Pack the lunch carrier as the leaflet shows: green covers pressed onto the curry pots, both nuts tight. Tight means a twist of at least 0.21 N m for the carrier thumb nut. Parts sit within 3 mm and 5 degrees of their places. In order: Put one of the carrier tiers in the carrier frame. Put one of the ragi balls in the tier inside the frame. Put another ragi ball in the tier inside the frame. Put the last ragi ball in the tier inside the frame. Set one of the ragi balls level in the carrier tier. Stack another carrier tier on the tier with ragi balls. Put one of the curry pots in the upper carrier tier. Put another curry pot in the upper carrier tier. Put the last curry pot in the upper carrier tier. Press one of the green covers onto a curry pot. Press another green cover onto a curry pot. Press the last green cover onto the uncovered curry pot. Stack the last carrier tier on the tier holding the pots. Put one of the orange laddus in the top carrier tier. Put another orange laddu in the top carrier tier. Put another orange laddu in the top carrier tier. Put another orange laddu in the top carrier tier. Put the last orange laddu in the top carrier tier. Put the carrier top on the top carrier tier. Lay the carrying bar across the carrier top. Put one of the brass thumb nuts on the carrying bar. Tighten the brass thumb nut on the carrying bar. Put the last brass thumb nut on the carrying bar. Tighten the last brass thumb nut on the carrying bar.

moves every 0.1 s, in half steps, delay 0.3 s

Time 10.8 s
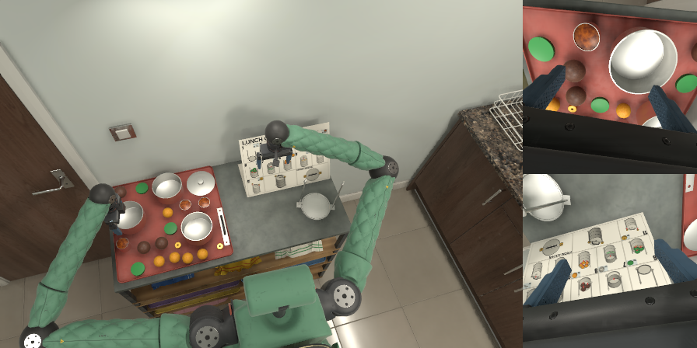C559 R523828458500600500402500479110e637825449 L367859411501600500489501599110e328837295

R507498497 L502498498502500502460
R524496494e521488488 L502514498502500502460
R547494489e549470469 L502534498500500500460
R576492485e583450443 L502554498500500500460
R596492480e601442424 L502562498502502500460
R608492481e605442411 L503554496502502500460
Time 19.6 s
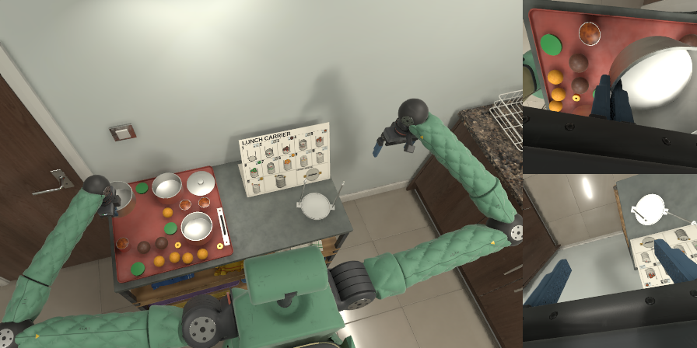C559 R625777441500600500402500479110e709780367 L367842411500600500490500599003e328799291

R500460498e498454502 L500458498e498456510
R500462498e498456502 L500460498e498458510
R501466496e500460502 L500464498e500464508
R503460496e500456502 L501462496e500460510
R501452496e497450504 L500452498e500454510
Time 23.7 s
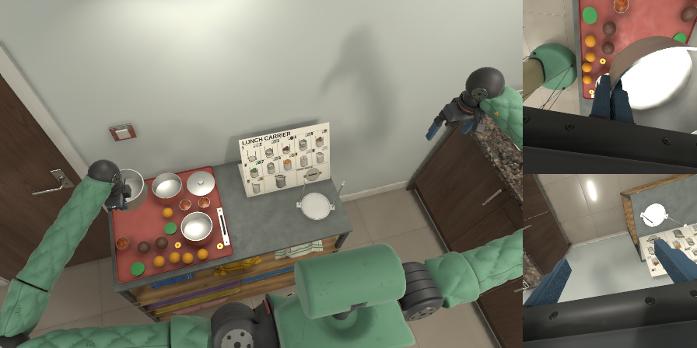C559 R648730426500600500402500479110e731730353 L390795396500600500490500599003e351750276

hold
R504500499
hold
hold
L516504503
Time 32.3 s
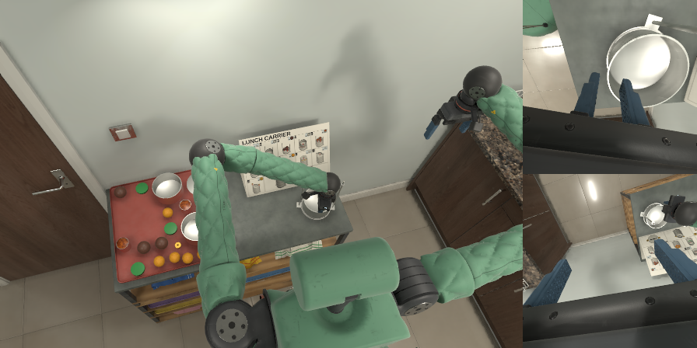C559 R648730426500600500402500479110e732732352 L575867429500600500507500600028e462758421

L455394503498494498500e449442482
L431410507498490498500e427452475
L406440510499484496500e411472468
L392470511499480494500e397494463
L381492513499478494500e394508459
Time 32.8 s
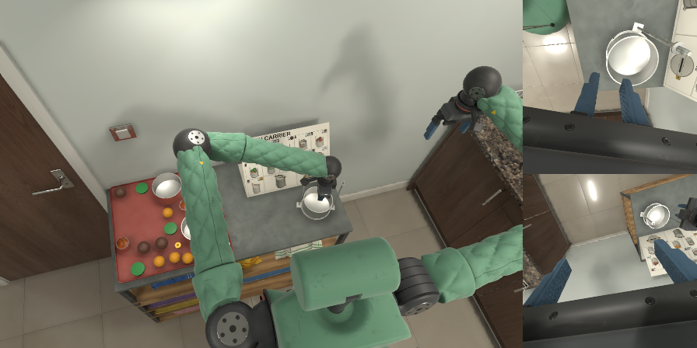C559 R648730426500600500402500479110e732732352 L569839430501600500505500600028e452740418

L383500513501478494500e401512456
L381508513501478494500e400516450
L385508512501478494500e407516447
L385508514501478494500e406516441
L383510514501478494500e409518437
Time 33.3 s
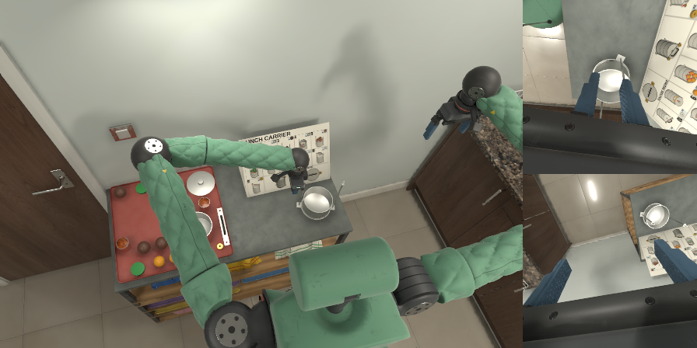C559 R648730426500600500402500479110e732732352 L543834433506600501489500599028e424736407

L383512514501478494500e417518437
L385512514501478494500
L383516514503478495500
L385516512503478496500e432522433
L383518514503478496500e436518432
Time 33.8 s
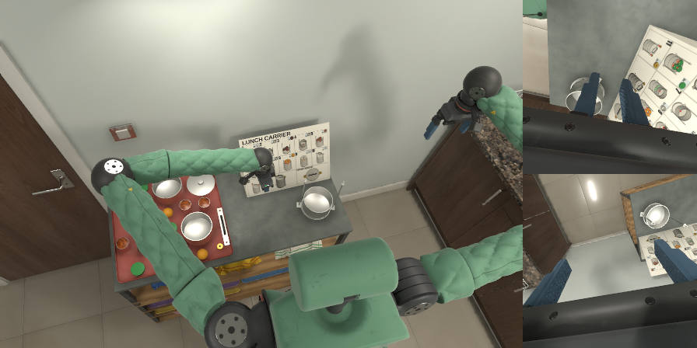C559 R648730426500600500402500479110e732733352 L511837438512599504467500595028e398739389

L383518515503478495500e442518431
L383520515503478495500e446522432
L385520514503478495500e450524433
L385518514503478495500e454522434
L381522513505478495500e461524437
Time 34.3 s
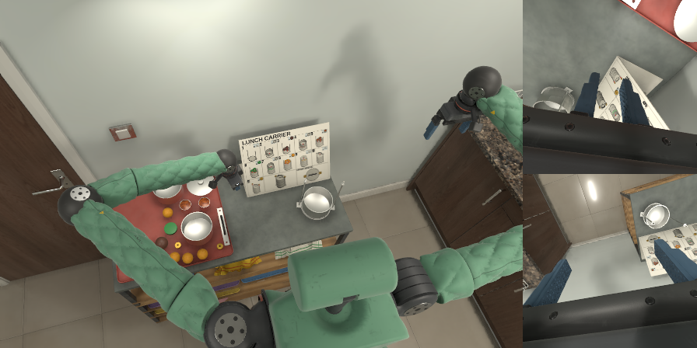C559 R648730426500600500402500479110e732733352 L481842442515598508450500586028e378743369

L383518515505478497500e467520442
L385518516505476497500e472520447
L387520514505478495500e475522450
L385522514505478495500e478520455
L381520513505478497500e479518453
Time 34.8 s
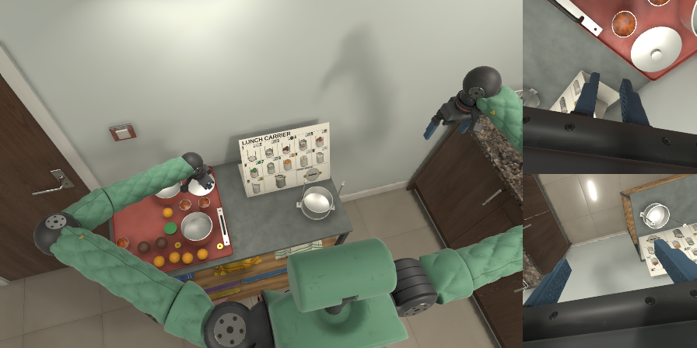C559 R648730426500600500402500479110e732734352 L452848447517597515434500575028e366748350

L381518513505478497500e483518460
L383522514505478497500e488520469
L382516517507478497500e489512471
L385520516507478497500e491514476
L385522512505478497500e494520480
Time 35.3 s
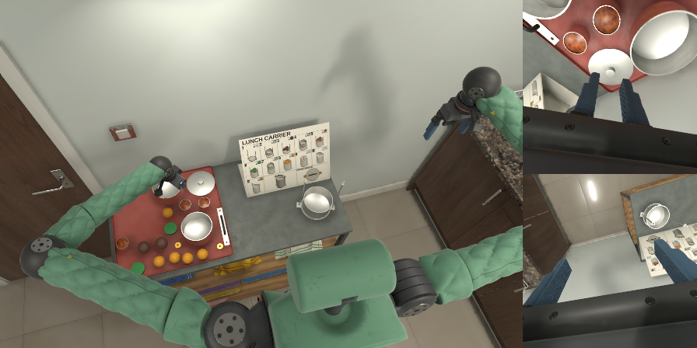C559 R648730426500600500402500479110e732734352 L422854451517596522420501560028e359753335

L383518515507476497500e496516487
L383520515506478499500e498514491
L383520514506478499500e500516500
L387518514507478497500e501520504
L383518515507476497500e502522509
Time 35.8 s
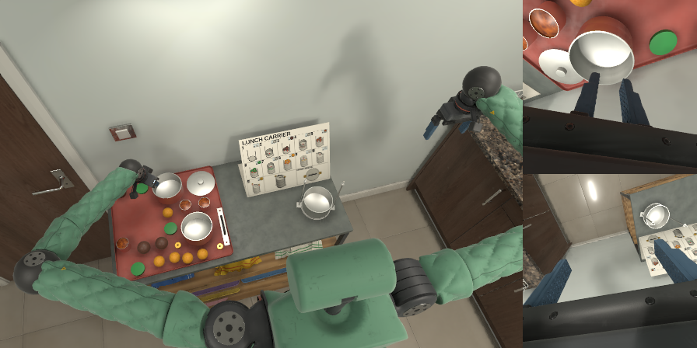C559 R648730426500600500402500479110e732734352 L392860455515594530410501543028e356756326

L385520516506478499500e505520515
L389528515506478499500e507526518
L400540511506478499500e509528526
L429550506506482501500
L460552506506486501500
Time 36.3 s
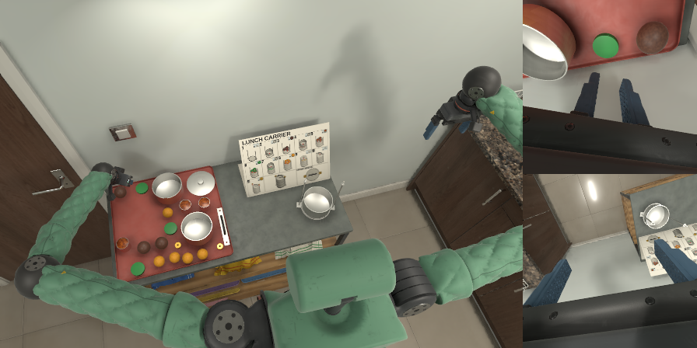C559 R648730426500600500402500479110e732734352 L365865459511593536404501527028e355760324

L483548503504490501500
L494534501504492501500
L500516498
hold
hold
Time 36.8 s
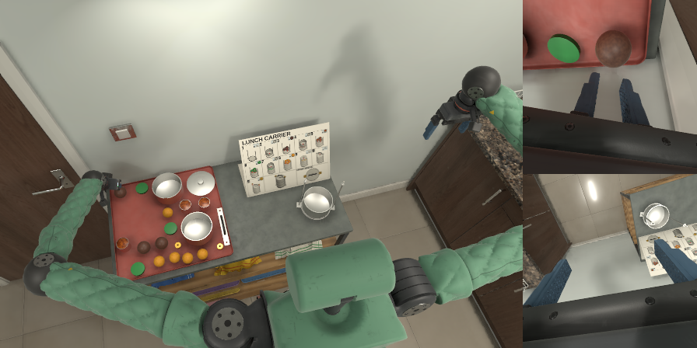C559 R648730426500600500402500479110e732734352 L348879462506591541401501512028e357766328

hold
L500498498
hold
L501510496500498500540
L503530495500498500540e511514529
L503548495500500500540
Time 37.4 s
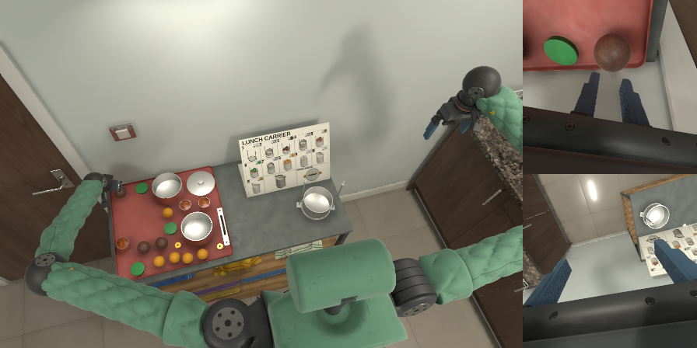C559 R648730426500600500402500479110e732734352 L348880462505590542401501511028e357767328

L503552496500500500540
L501548494500500502519
L500532498
L502516498
hold
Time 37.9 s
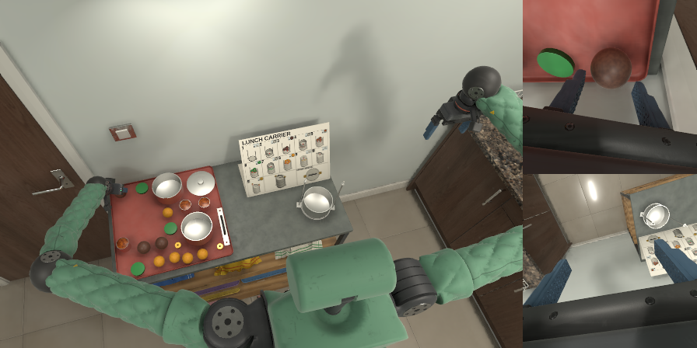C559 R648730426500600500402500479110e732734352 L348889461505591542401501510069e358771331

hold
hold
hold
hold
L500496498500500500483
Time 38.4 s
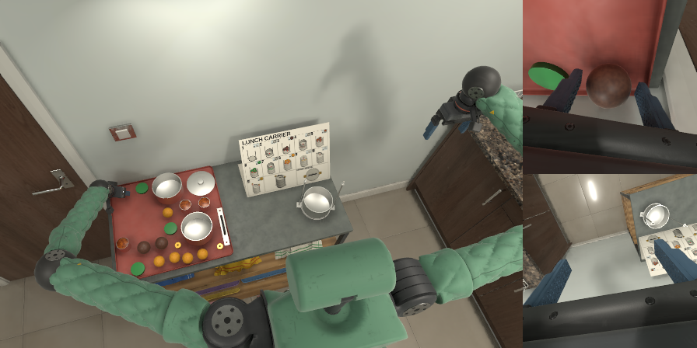C559 R648730426500600500402500479110e732734352 L348894461504591542401500510070e359774333

hold
hold
hold
L502494498
L502482498
L500466498
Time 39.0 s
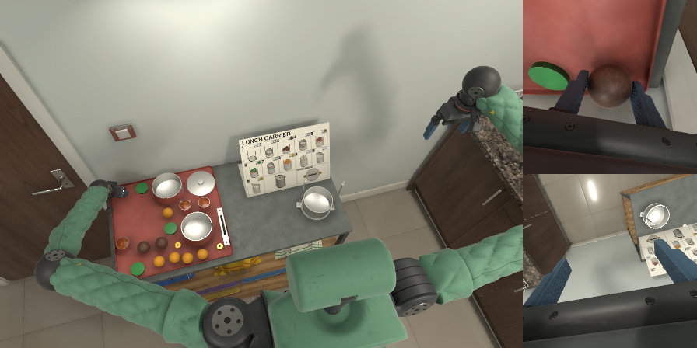C559 R648730426500600500402500479110e732734352 L348894461504591542401500510055e359774333

L502444498e496478497
L509426498e494470491
L523406496e491460484
L540396494e491454484
L566404497
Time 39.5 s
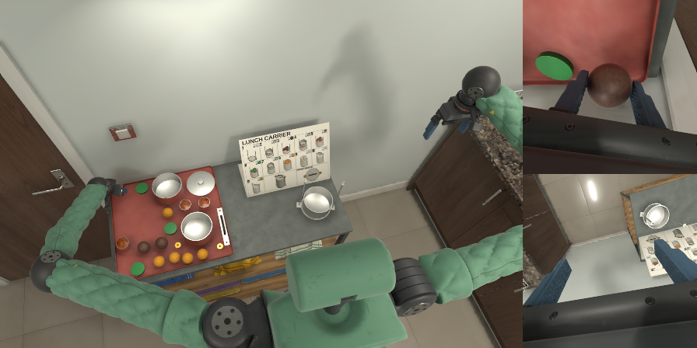C559 R648730426500600500402500479110e732734352 L349887461504591542401500510055e358771331

L584420496
L601444496
L609456495e503482515
L617468495e506482524
L619470495500500498500e509486528
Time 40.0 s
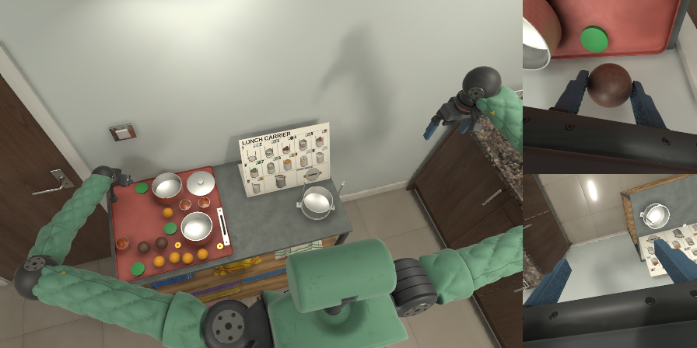C559 R648730426500600500402500479110e733734352 L363865460504591542401500510055e355759324

L618474493e510492533
L618472493e511492537
L613472494500500500500e514494544
L617472495e517492550
L617474495e518492553
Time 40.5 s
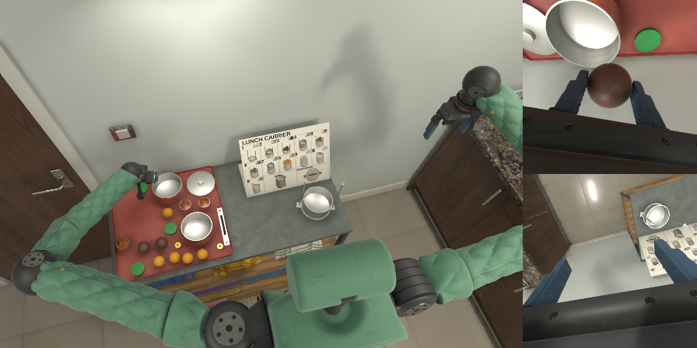C559 R648730426500600500402500479110e732734352 L393857460504591542400500510055e356755325

L617472495e520492555
L614474492e522496555
L616472492e524494562
L614474492e531494569
L615470494e531490569
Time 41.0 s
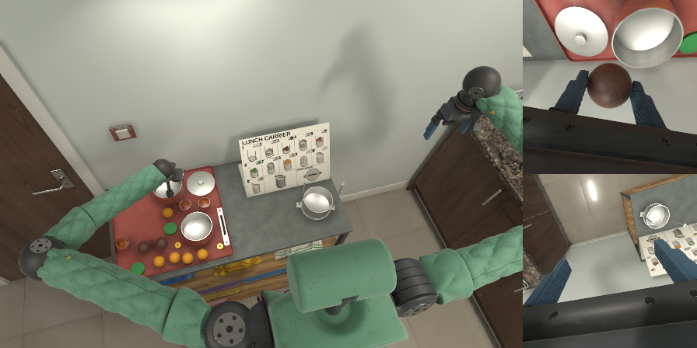C559 R648730426500600500402500479110e732734352 L422851459504591542400500509055e359752334

L616478492e535498572
L615470494e542494578
L613472494500498498500e547492581
L611474494e550498579
L613472494e555496582
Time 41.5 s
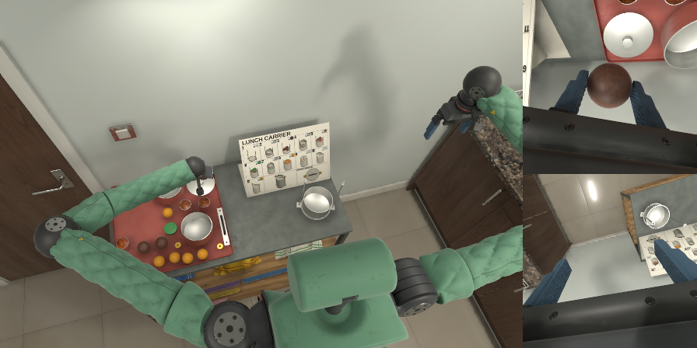C559 R648730426500600500402500479110e732734352 L452845458504591542400500509055e365750349

L614472492e559492583
L613472494e565492584
L612476492e569494583
L613476494
L613474494500500500500
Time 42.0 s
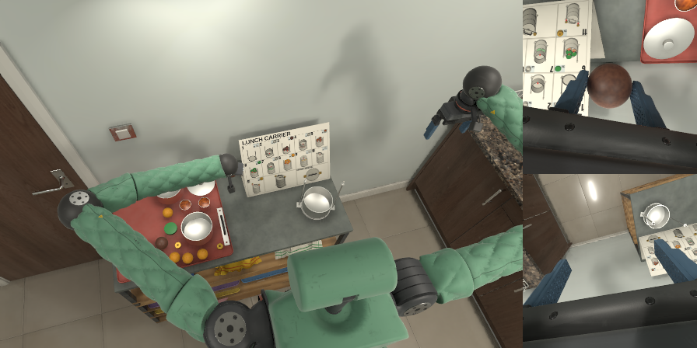C559 R648730426500600500402500479110e732733352 L479839457504591542400501508055e377748368

L616478492e586498582
L614478492e592496579
L618480493e593498576
L616482492e598504572
L614482492e599504567
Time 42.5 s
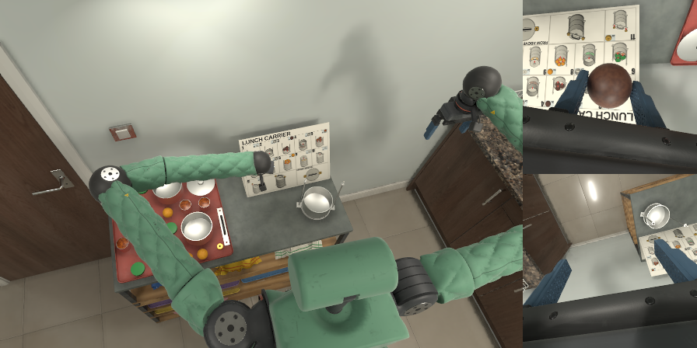C559 R648730426500600500402500479110e732733352 L509834456504591542400500508055e395746387

L616482492e607502566
L614492492e608510560
L615486494e611506555
L614502492e610522550
L611506494e615522545
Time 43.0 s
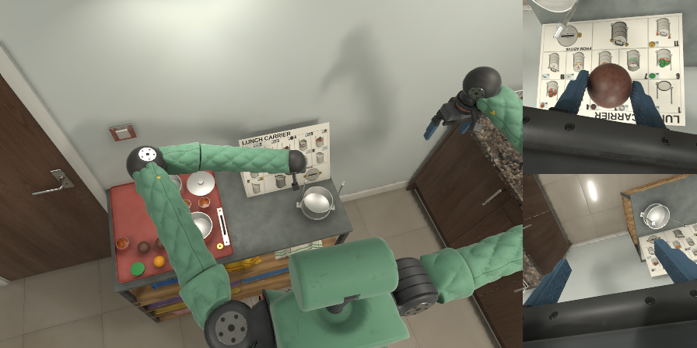C559 R648731426500600500402500479110e732733352 L539830455503591542400500508055e419745405

L599532493e604534539
L581566492e596560531
Re499494504 L558586495e575568523
L531608496e558580514
L513612498e537576507
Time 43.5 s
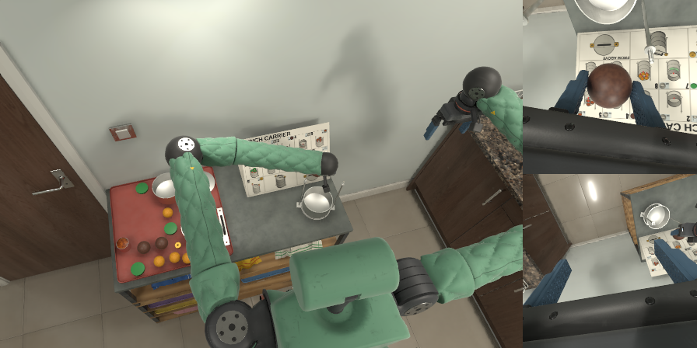C559 R648731426500600500402500479110e732733352 L568833454503591542400500508055e445748417

L503612496e532582502
L499598496e527576499
L499578496e523556498
L497562495e521548498
L497540495e515532499
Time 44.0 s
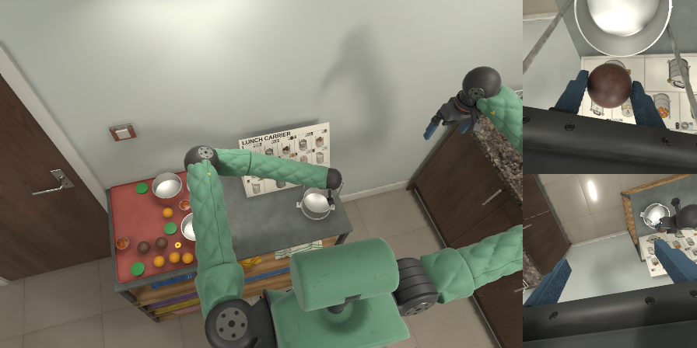C559 R648730426500600500402500479110e732733352 L578860454504591542400500508055e457766420

L498514498
hold
L496496497500498500500
hold
hold
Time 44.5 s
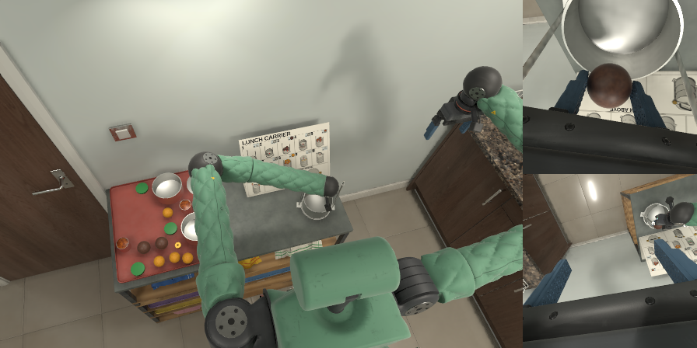C559 R648730426500600500402500479110e732732352 L578874454504591542400500508055e459775419

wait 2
L498512498
L498528498
L499548496
L498556498e521542496
L498558498e523540496
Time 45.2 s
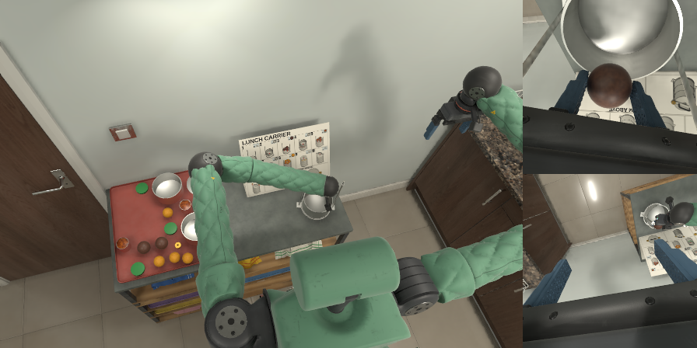C559 R648730426500600500402500479110e732732352 L578875454503591542400500508055e459775419

L500544500
L500530500
L498520498
L498514498
L498506500
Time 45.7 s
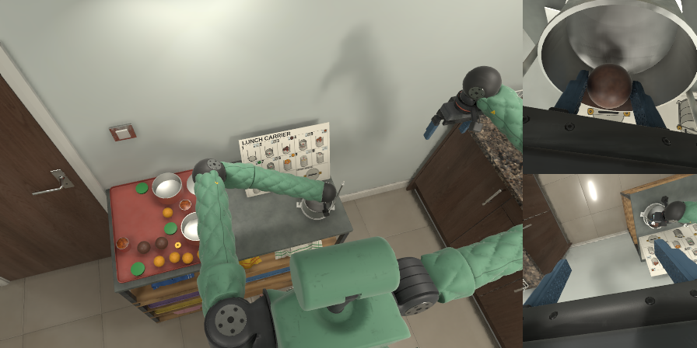C559 R648730426500600500402500479110e732732352 L578889454503591542400500508055e462784418

hold
L498498498
hold
hold
hold
